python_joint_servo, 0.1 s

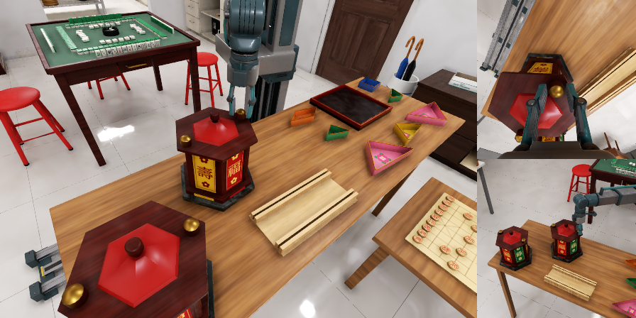R joints -66 101 128 128 0 -101 -168, 334 644 222, 0 0 -100, -82 58 0, 35. Torso joints 605. Base. Camera 574 1157 577, -31 -65 -69, -92 39 5
arm.servo_j([-1.156, 1.760, 0.128, 0.128, 0.000, -1.758, -2.941])
arm.gripper.move(0.035)
torso.move(0.605)
base.move(0.000, 0.000, 0.000)

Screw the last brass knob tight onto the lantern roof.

arm.servo_j([-1.156, 1.760, 0.128, 0.128, 0.000, -1.758, -2.714])
arm.gripper.move(0.000)
